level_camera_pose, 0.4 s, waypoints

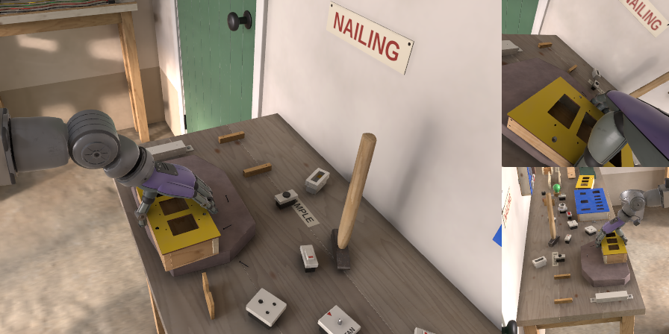R -119 531 539, 0 100 0, 90 0 44, 93, tips 15 -15 119, 21 112 115, 4 98 123, -12 111 116, -28 103 97. Base. Camera 601, 2 62 79, 100 -3 0
R470633385500600500590500544093t500500500i500500500m500500500r500500500l500500500 B500500500

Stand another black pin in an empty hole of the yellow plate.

R470632385500600500590500544080t501534504i499482505m500485500r500496502l500499501
